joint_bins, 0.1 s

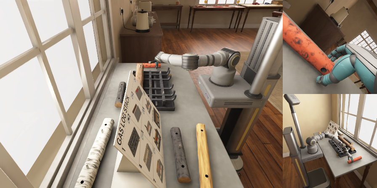R joints -26 86 -75 98 45 23 50, 456 -353 805, 1 -37 -93, 1 -93 37, 54, tips 13 5 105, 18 71 105, 3 72 105. Torso joints 485. Base. Camera 558 933 1373, 2 -83 -56, -100 -2 -1

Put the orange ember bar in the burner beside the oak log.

132 122 130 125 128 131 124 221 128 126 128 128 129 128 128 129 128 128 128 128 128
